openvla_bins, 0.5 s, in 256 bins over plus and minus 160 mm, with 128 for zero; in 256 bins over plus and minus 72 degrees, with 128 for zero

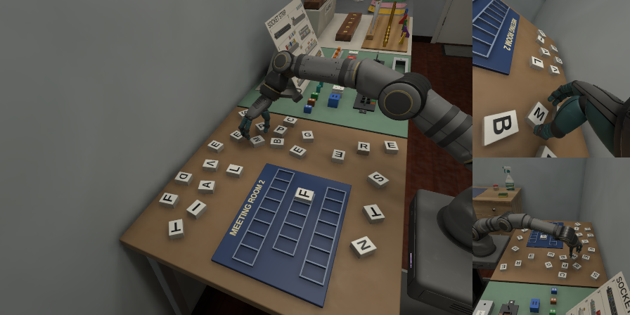R 63 -77 873, 6 76 65, -90 32 -29, 50, tips 12 8 104, 18 70 105, 4 71 105. Base. Camera 556, -6 -76 -65

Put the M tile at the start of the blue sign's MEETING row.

129 142 139 128 128 128 132 128 133 128 128 123 128 128 124 128 128 128 128
